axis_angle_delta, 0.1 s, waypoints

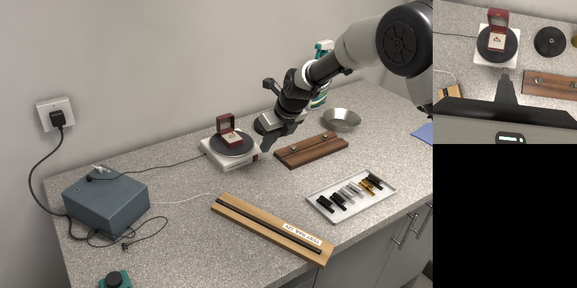R 640 -50 91, 39 0 -92, 0 -100 0, 0. Camera -14 499 713, 70 -41 -59, -50 -87 1

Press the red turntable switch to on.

position: 0.0 0.0 0.0; rotation: -0.76 0.65 -0.01 0.3; gripper: 0.0
